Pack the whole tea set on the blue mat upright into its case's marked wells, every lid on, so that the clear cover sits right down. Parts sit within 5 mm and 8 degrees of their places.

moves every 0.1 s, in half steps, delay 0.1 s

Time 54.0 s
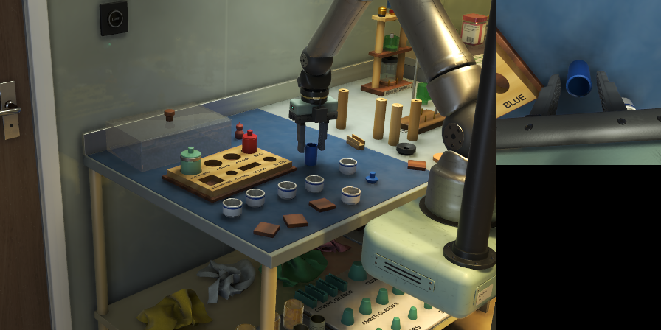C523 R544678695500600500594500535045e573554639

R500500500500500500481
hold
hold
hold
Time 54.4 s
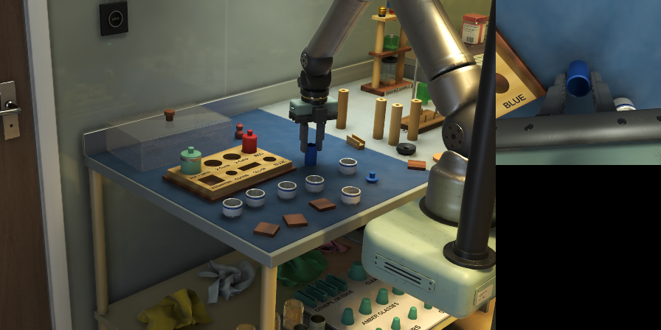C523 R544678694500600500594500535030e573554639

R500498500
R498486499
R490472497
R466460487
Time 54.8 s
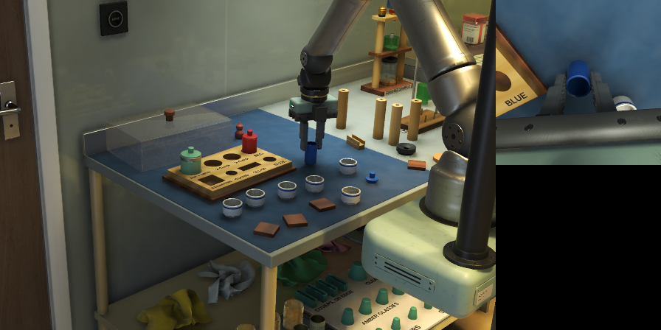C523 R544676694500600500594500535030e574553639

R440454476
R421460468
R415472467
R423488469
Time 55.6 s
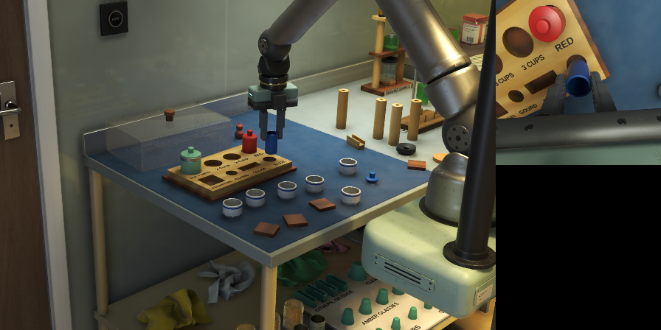C523 R518668685500600500594500535030e564552630

hold
R500500500
hold
R500502500
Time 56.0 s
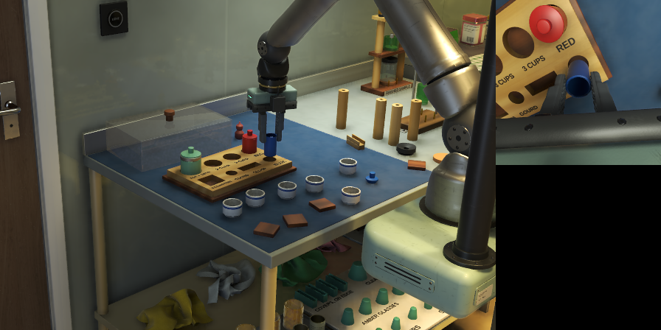C523 R518669685500600500594500535030e563553631

R499508502
R499514502
R500518500
R502522501
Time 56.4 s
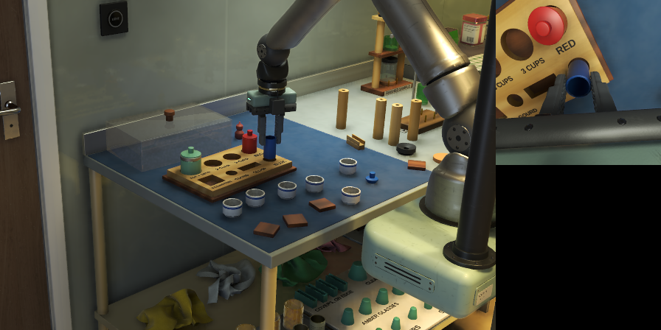C523 R518671685500600500594500535030e563554631

R500522500
R500518500
R500510500
R500506500
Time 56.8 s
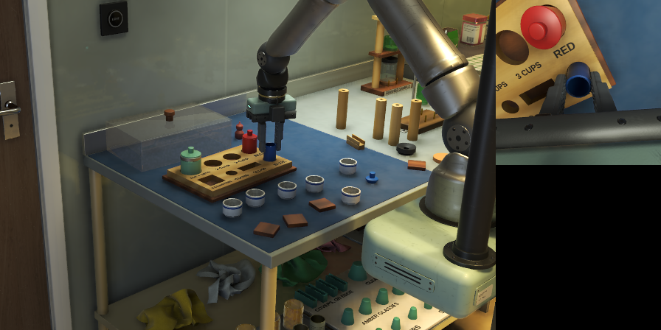C523 R518675685500600500594500535030e561556633

hold
hold
R500502500500500500510
hold
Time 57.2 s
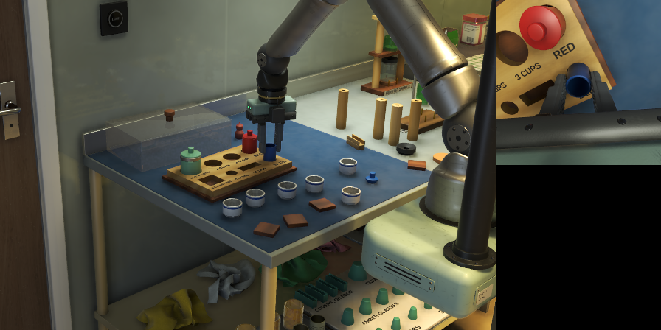C523 R518675685500600500594500535030e561556633

hold
hold
R500492500
R500478500
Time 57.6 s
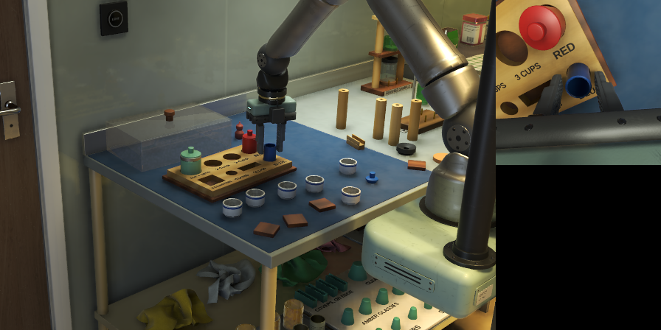C523 R518675685500600500594500535040e561556633

R502464501
R503456499
R519460495
R547474488
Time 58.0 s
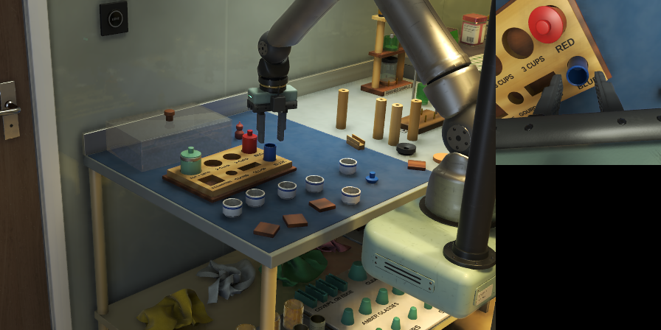C523 R518669685500600500594500535040e563553631

R573486482500500500488
R592496477
R600502475
R600504475
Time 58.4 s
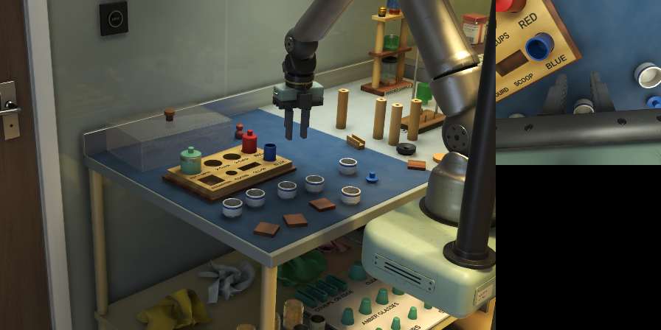C523 R536665680500600500594500535028e572545626

R600508475
R600512475
R600518475
R598522474
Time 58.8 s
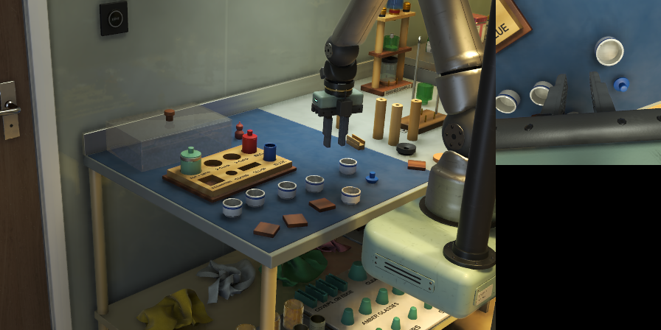C523 R558667674500600500594500535028e583539622

R589528478
R576534482
R554534487
R527528493
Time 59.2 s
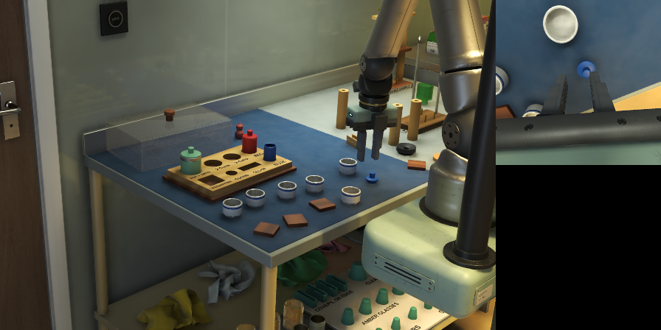C523 R577674669500600500594500535028e590538623

R508518498
R500508500
hold
R500500500
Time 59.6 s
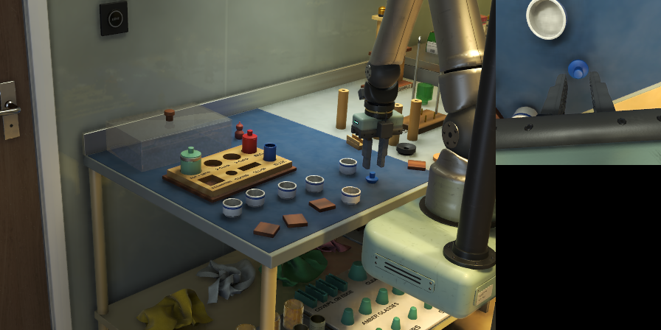C523 R579677668500600500594500535028e591539626

hold
R500508500
R499522502
R499530502
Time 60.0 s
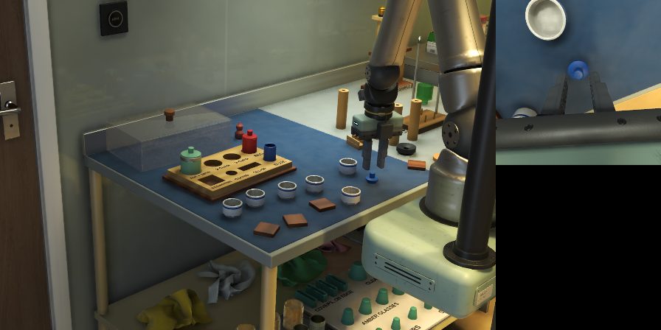C523 R579679668500600500594500535028e591540627

R500528500
R500520500
R500510500
hold
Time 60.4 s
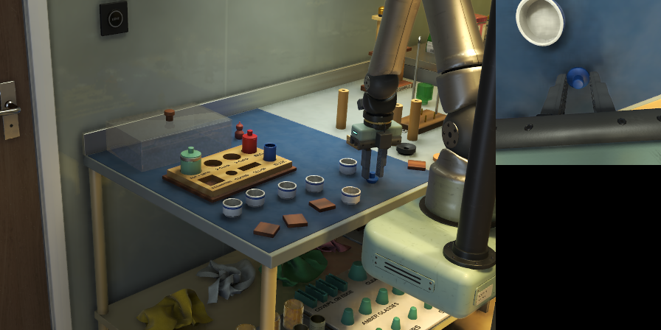C523 R579684669500600500594500535028e589543632

hold
R500500500500500500473
hold
hold
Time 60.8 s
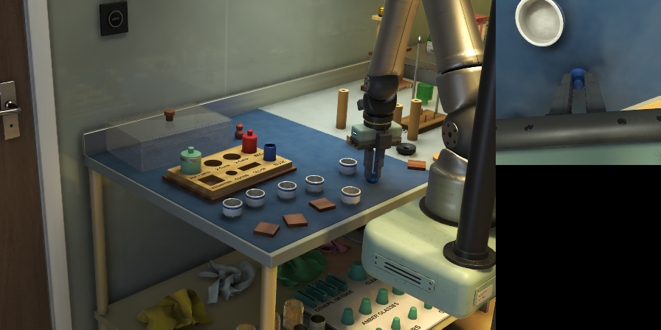C523 R579684669500600500594500535014e589543632

hold
R500498500
R497486501
R490470501
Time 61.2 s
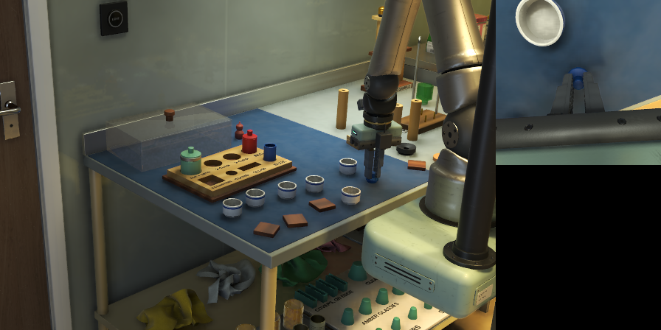C523 R579684669500600500594500535012e589543632

R465456508
R438448515
R418450522
R408458523
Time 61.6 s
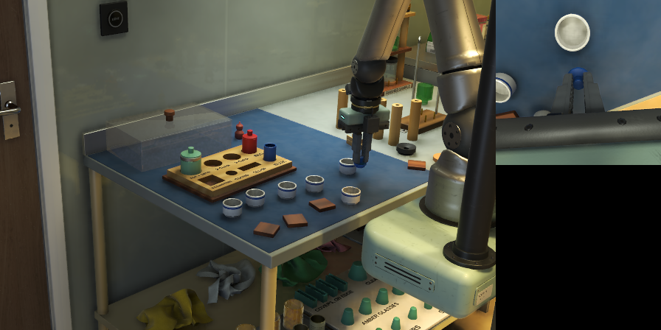C523 R569673671500600500594500535012e587539625

R403468524e473508498
R403472524
R403478524
R400482525
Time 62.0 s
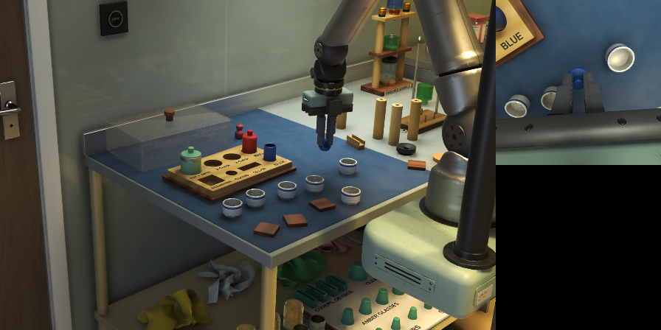C523 R550667676500600500594500535012e581541624

R400486525
R403490524
R416498521
R434506517
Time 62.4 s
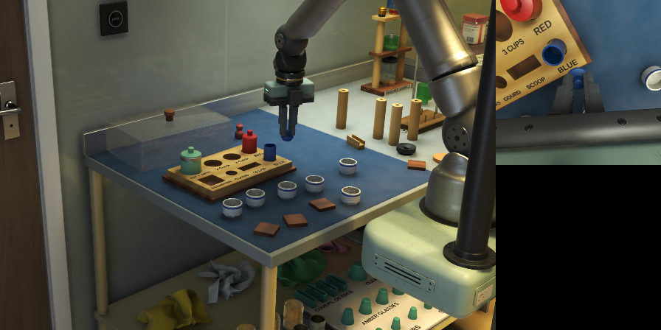C523 R525663683500600500594500535012e570547627

R459512511
R484514504
R497510501
hold
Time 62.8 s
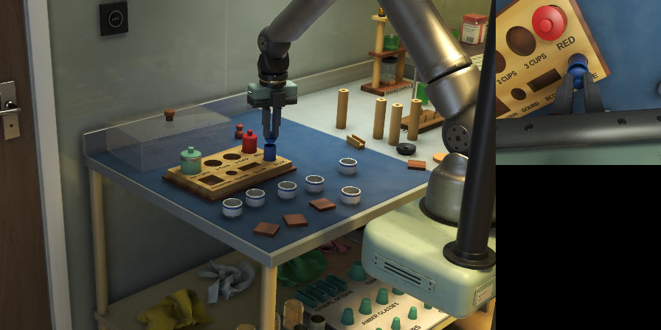C523 R518666685500600500594500535012e565552630

R500500500
hold
R500500500
R500504500
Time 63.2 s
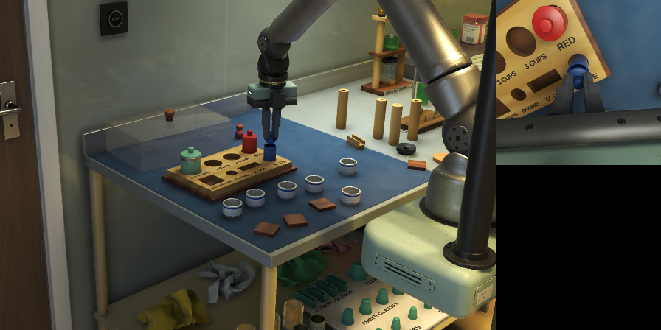C523 R518666685500600500594500535012e564552630

R499508502
R499512502
R500512500
R500512500
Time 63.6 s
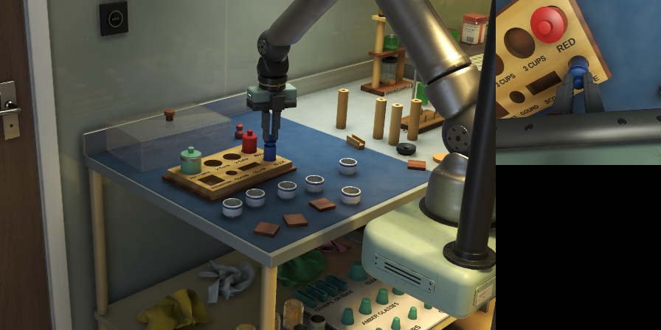C523 R518668685500600500594500535012e564553631

R500512500
R500514500
R500518500
R500522500
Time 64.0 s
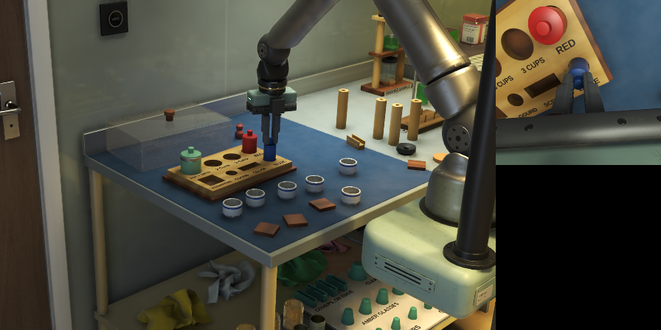C523 R518670685500600500594500535012e563554632

R500528500
hold
hold
R501516498
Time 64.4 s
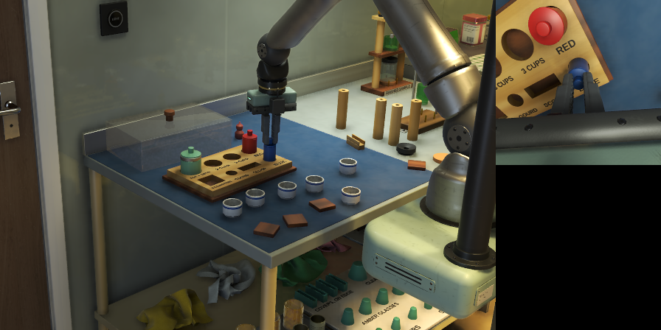C523 R518670685500600500594500535012e563554632

R501504498
R501492498
R501482498
R500484500
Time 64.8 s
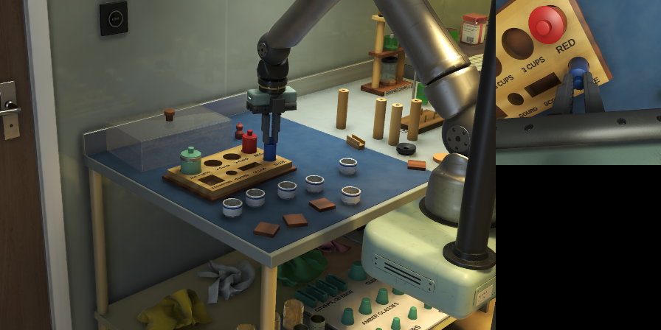C523 R518669685500600500594500535012e563553631

hold
hold
hold
R500508500
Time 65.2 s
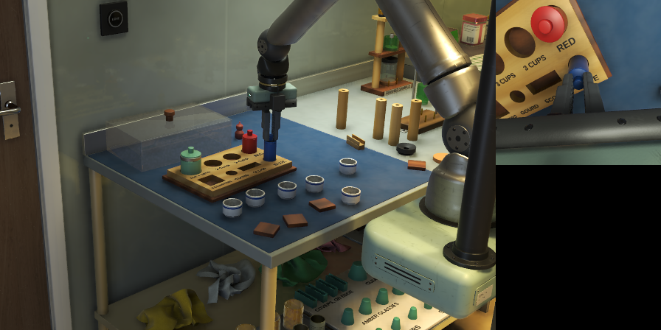C523 R518667685500600500594500535012e564553631

R500518500
R500514500
R500506500500500500510
hold
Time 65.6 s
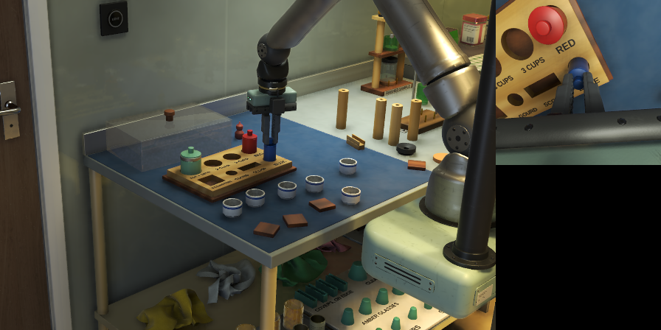C523 R518670685500600500594500535012e563554631

hold
hold
R500500500
R500488500
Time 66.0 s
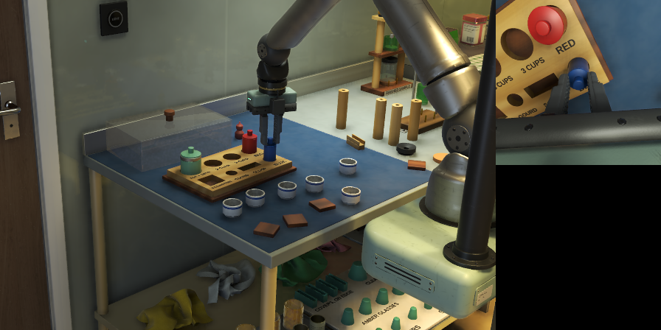C523 R518670685500600500594500535022e563554632

R501474498
R511462490
R520460477
R541468454
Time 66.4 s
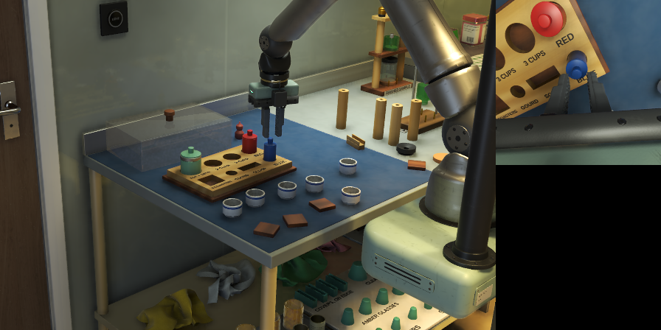C523 R519664683500600500594500535022e565551629

R556480436500500500535
R563496428
R564512426
R562528430
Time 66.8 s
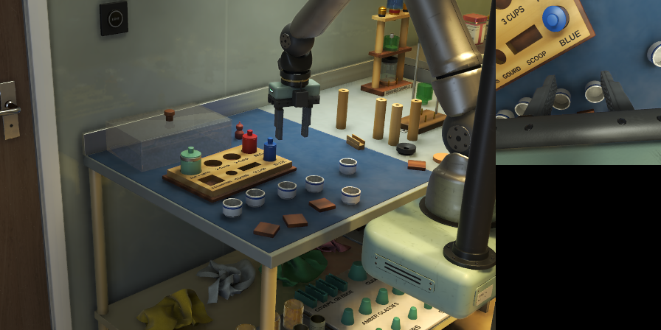C523 R532661669500600501594500535057e574541619

R556540436
R542552453
R527556470
R513544486
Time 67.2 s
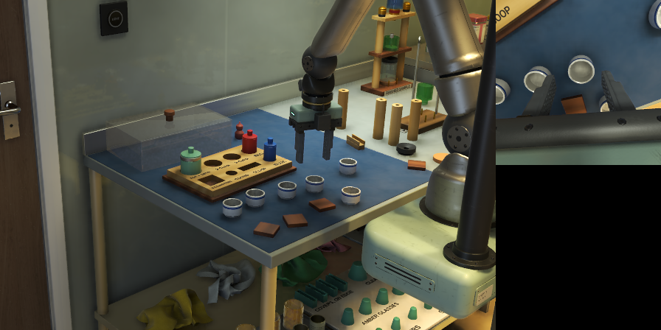C523 R542671656500600501594500535057e577538615

R505528496
R500514500
hold
hold
